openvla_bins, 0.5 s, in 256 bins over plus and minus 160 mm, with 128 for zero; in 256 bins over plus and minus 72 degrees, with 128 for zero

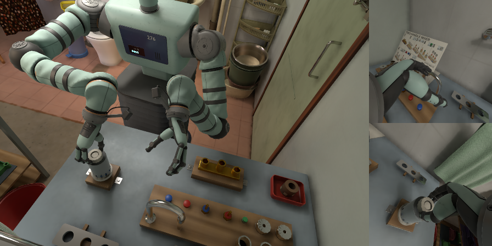R -267 94 621, -7 66 75, -49 63 -60, 32, tips 13 17 104, 17 62 106, 3 61 105. L -63 93 532, -65 76 2, -68 -59 44, 74, tips 12 4 105, 18 -82 105, 3 -83 105. Base. Camera 689, 9 -66 -75

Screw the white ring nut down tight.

128 128 128 126 149 152 114 126 111 132 129 142 131 128 134 129 129 128 128 128 128 128 234 128 128 128 128 128 128 128 128 128 128 128 128
